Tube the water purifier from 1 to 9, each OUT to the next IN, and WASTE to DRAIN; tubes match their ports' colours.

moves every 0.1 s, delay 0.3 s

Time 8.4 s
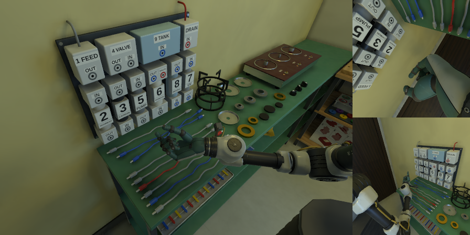C542 R489609359423441525437578493011t515528624i515565625m506544574r490540566l479539560e618625335

R537537539474522502500
R536535533477520501500
R534531527481519501500
R530526521484517502500
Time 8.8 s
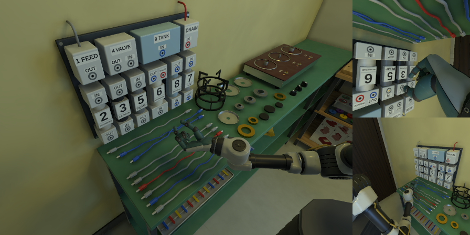C542 R504627380439461569432571481011t515528624i515565625m506544574r490540566l479539560e625623336

R526522516487514502500
R520516512491511501500
R515512508494508500500
R508506504
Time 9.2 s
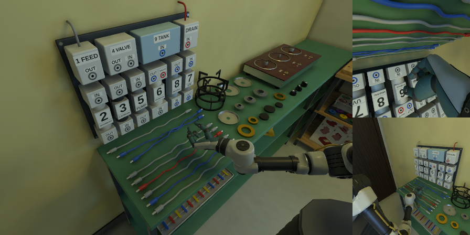C542 R517638390456477587427566481011t515528624i515565625m506544574r490540566l479539560e629621335

R503502501498502500500
hold
hold
hold
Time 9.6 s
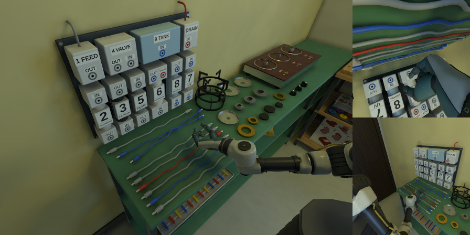C542 R523643394465484592425564483011t515528624i515565625m506544574r490540566l479539560e631620336

hold
hold
R498497499
R498497498
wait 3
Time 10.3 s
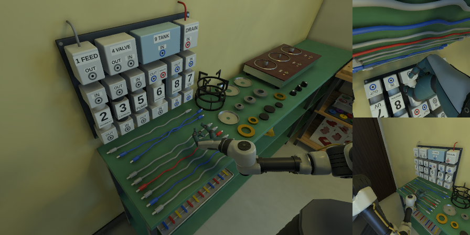C542 R522643394465485592425564483011t515528624i515565625m506544574r490540566l479539560e631621335

R501497504497503503500
R503495509494508506500
R505493513490512510500
R506494514487515513500
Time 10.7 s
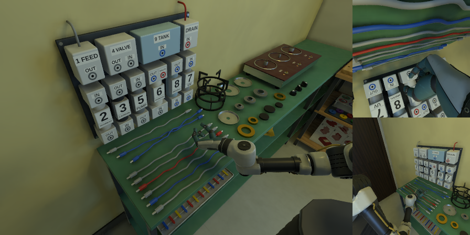C542 R522643393466485593425564483011t515528624i515565625m506544574r490540566l479539560e631621335

R508494514484518515500
R509495513482521517500
R511496511481522518500
R511497510481523519500
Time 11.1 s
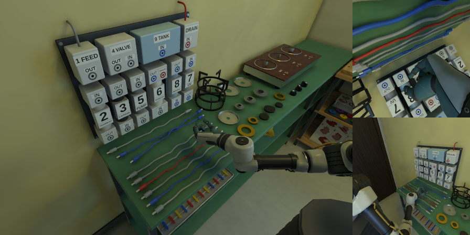C542 R526641400487499599412547489011t515528624i515565625m506544574r490540566l479539560e628621337

R511497510482524519500
R510497510482525519500
R510497510482525518500
R510497510482525518500
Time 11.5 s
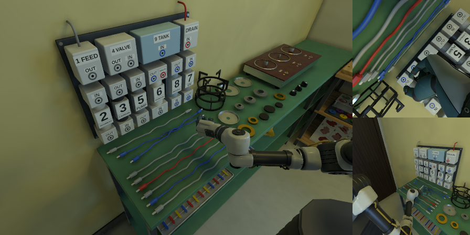C542 R532642405516527595403522510011t515528624i515565625m506544574r490540566l479539560e623621340

R509497509482525517500
R508497508483526517500
R508497507484526516500
R508500506485526515500
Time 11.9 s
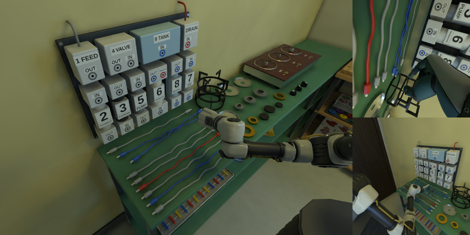C542 R537642409536557574409505540011t515528624i515565625m506544574r490540566l479539560e618619346

R507508504487523513500
R506518503490519510500
R504525501494511506500
R502525500497504502500
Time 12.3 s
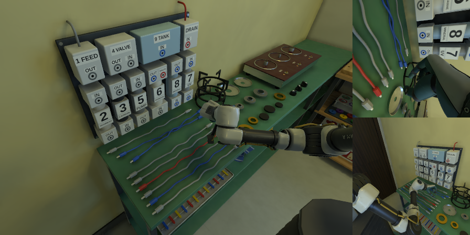C542 R540644411543578545428499569011t515528624i515565625m506544574r490540566l479539560e614615352

R501516499
hold
hold
hold
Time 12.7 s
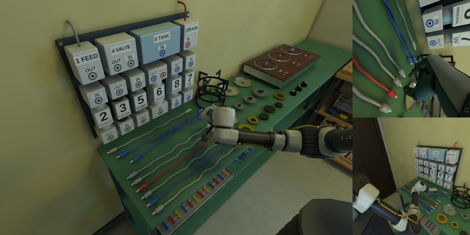C542 R541654411543583536435501576011t515528624i515565625m506544574r490540566l479539560e613617350

hold
hold
R500498500
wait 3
R499502499504500496500
R499506499508501491500
R498509497511501488500
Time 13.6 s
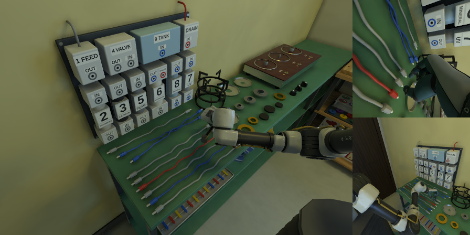C542 R541654411543583536435501576011t515528624i515565625m506544574r490540566l479539560e613617350

R498510497511500487500
R498512498510500488500
R499514499508500490500
R500514499505500494500
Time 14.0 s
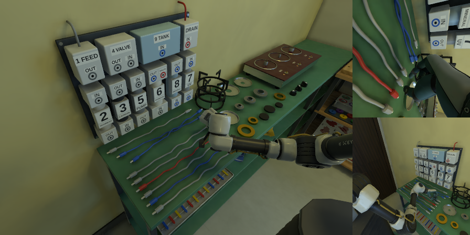C542 R541656411551575543436500577011t515528624i515565625m506544574r490540566l479539560e607622343

R501512499
R501506500
hold
hold
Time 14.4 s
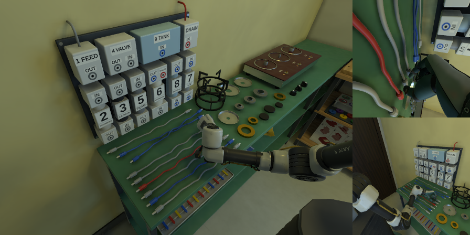C542 R541662411560562551436500577011t515528624i515565625m506544574r490540566l479539560e600626336

hold
hold
Rt500504500i500495500
hold
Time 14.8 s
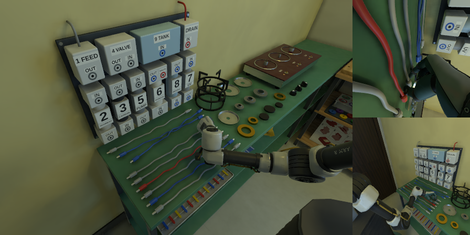C542 R541664411560561551436500577011t515529624i515565625m506544574r490540566l479539560e600626335

Rt500504500i501495500
Rt500504500i501495500
Rt499500500i500498500
Rt500505499i500493498m500500499r500500499l500500499
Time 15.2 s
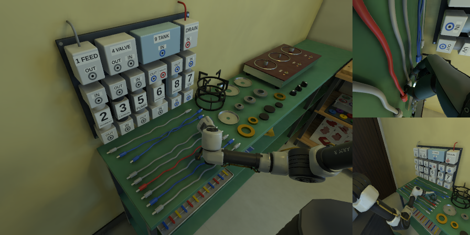C542 R541664411560561551436500577007t515531624i515562626m506544574r490540566l479539560e600626336

Rt501511497i502489496m500500497r500500497l500500497
Rt501510497i501491497l501500497
Rt501506498i501496498m500500497r500500497
Rm500500497r500500497l501501498
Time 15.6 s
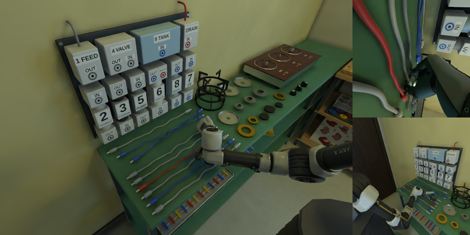C542 R541664411560561551436500577005t515532624i516559626m506544574r490540566l478539559e600626336

Rm500500497l500500498
Rt501505499m500500497r500500497l500500498
Rm500500497l500500498
R500496499t501506498i501493498m500500497r500501498l500501498
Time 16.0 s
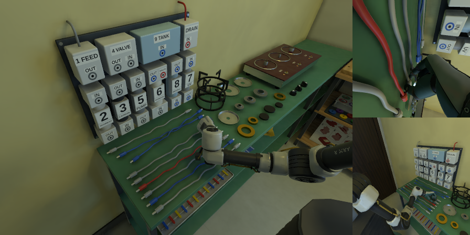C542 R541664411560561551436500577004t515533624i516560625m507544570r490540562l479540556e600626336

R500486499t501510497i501490497m500500497r500501498l500501498
R500474499
R499461499501498500500m500501498r500501498l500501498
R497452499502496498500m500501498
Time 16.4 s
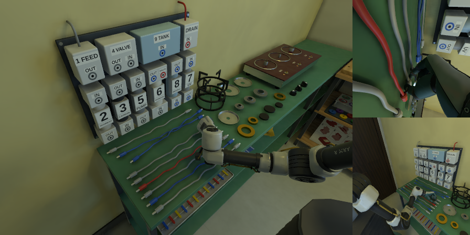C542 R541663411560561551436500577004t516533624i516560625m507544566r490540559l479540554e600626336

R495443497503493497500
R493436495504489495500r499501499
R492432493506486494500
R491431492507484493500r500501499
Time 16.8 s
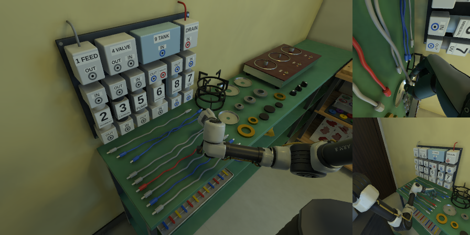C542 R541650411559560553433499575004t516533624i516559625m507545564r490541557l478541551e603624339

R491430492509484493500t501513496i502488496r500501499
R491430493510485493500t501515495i502485495
R492430494511486493500t501518494i503483494
R492430495512486492500t502520492i504481492
